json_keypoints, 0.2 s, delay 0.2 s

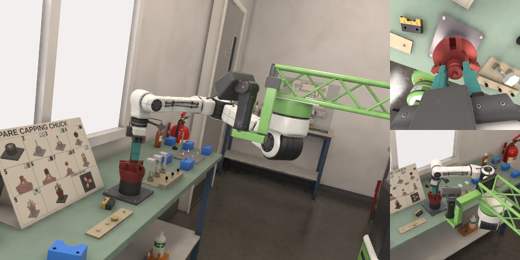R 865 -10 165, 0 0 -100, 58 -81 -1, 31. Base. Camera 296 1124 564, 28 -94 -20, -93 -32 17
{"arm": {"points": [865.8, -10.3, 284.8, 850.6, 11.0, 165.0, 880.2, -30.3, 164.6]}, "base": [0.0, 0.0, 0.000]}

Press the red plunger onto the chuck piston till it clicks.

{"arm": {"points": [866.3, -10.3, 286.9, 859.9, -1.6, 167.0, 871.6, -18.0, 166.9]}, "base": [0.0, 0.1, 0.000]}
